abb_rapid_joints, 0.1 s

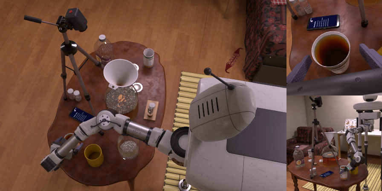R joints 18 93 -124 68 -103 102 146, 821 -54 83, -9 -77 -64, -99 11 0, 110. Torso joints 668. Base. Camera 320 482 1639, 10 -50 -86, -98 -20 0
MoveAbsJ [18.0,92.6,-123.6,68.1,-102.8,101.9,146.4], vmax, fine, tool0;
g_MoveTo 109.9;
Set_torso [668.1];
Set_base [0.0,0.0,0.0];

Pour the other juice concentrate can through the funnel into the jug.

MoveAbsJ [18.2,91.5,-124.3,67.7,-103.5,100.8,146.6], vmax, fine, tool0;
Set_base [-0.2,0.0,0.0];
